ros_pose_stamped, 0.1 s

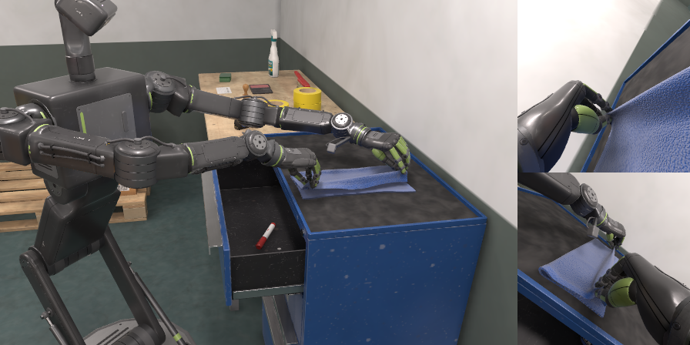R 505 331 1001, 17 36 -92, 53 75 39, 0, tips 16 39 125, 22 52 126, 3 52 125, -12 47 122, -27 49 109. L 691 541 1007, 67 13 -73, -73 31 -61, 0, tips 17 -41 124, 24 -55 127, 2 -48 125, -12 -46 122, -28 -49 109. Camera 1060 -658 1560, -53 73 -43, 81 59 0
right_pose: {position: {x: 0.5051, y: 0.3314, z: 1.0013}, orientation: {x: 0.287, y: 0.936, z: 0.202, w: 0.029}}
right_gripper: {position: 0.0000}
right_thumb: {thumb_x: 0.0158, thumb_y: 0.0385, thumb_z: 0.1248}
right_index: {index_x: 0.0219, index_y: 0.0518, index_z: 0.1261}
right_middle: {middle_x: 0.0031, middle_y: 0.0516, middle_z: 0.1255}
right_ring: {ring_x: -0.0122, ring_y: 0.0471, ring_z: 0.1218}
right_little: {little_x: -0.0273, little_y: 0.0486, little_z: 0.1093}
left_pose: {position: {x: 0.6913, y: 0.5412, z: 1.0073}, orientation: {x: -0.566, y: 0.737, z: -0.163, w: 0.331}}
left_gripper: {position: 0.0000}
left_thumb: {thumb_x: 0.0166, thumb_y: -0.0414, thumb_z: 0.1243}
left_index: {index_x: 0.0243, index_y: -0.0553, index_z: 0.1267}
left_middle: {middle_x: 0.0021, middle_y: -0.0475, middle_z: 0.1253}
left_ring: {ring_x: -0.0125, ring_y: -0.0464, ring_z: 0.1219}
left_little: {little_x: -0.0280, little_y: -0.0490, little_z: 0.1093}

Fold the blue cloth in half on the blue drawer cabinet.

right_pose: {position: {x: 0.5053, y: 0.3297, z: 0.9923}, orientation: {x: 0.291, y: 0.937, z: 0.189, w: 0.029}}
right_thumb: {thumb_x: 0.0192, thumb_y: 0.0732, thumb_z: 0.1072}
right_index: {index_x: 0.0190, index_y: 0.0303, index_z: 0.1169}
right_middle: {middle_x: 0.0049, middle_y: 0.0424, middle_z: 0.1205}
right_ring: {ring_x: -0.0122, ring_y: 0.0477, ring_z: 0.1216}
right_little: {little_x: -0.0280, little_y: 0.0490, little_z: 0.1093}
left_pose: {position: {x: 0.6929, y: 0.5409, z: 0.9955}, orientation: {x: -0.566, y: 0.736, z: -0.166, w: 0.333}}
left_thumb: {thumb_x: 0.0194, thumb_y: -0.0741, thumb_z: 0.1064}
left_index: {index_x: 0.0191, index_y: -0.0335, index_z: 0.1165}
left_middle: {middle_x: 0.0045, middle_y: -0.0383, middle_z: 0.1201}
